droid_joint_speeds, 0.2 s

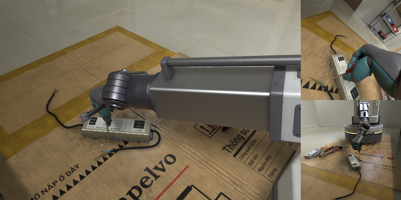R joints -18 73 178 -35 -40 51, 778 173 126, 10 -6 -99, 97 -22 11, 8, tips 14 15 125, 20 38 108, 5 37 103, -8 27 84, -17 29 64. Torso joints 10. Camera 325 434 655, 51 -53 -68, -72 -69 0

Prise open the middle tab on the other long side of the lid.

[-0.05, 0.02, 0.031, -0.39, -0.47, 0.82, 1.00, 0.000, 0.000, 0.000, 0.000, 0.000, 0.000, 0.000, 0.000, 0.000, 0.000, 0.000, 0.000, 0.000, 0.000, 0.000, 0.000]
